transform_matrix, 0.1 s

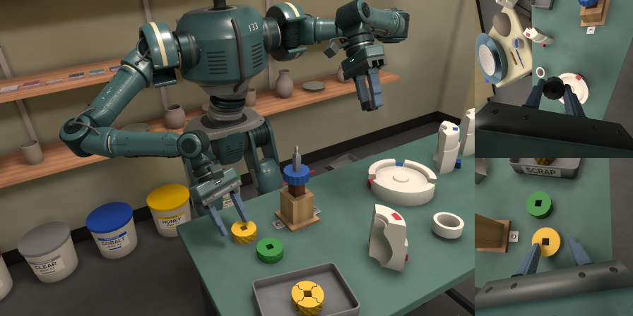R 496 -196 37, 52 18 -84, 27 -96 -4, 54. L 509 169 255, 51 -7 -86, -85 12 -51, 37. Base. Camera 1102 -405 580, -81 31 -50, 40 91 -8
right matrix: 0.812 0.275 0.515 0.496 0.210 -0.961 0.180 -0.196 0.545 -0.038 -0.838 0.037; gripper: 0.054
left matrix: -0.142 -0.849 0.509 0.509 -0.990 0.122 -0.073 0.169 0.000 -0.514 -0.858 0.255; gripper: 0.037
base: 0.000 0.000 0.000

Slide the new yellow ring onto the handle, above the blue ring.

right matrix: 0.822 0.274 0.500 0.494 0.229 -0.962 0.151 -0.199 0.522 -0.010 -0.853 0.042; gripper: 0.078
left matrix: -0.143 -0.850 0.507 0.510 -0.990 0.123 -0.072 0.168 -0.001 -0.513 -0.859 0.255; gripper: 0.031
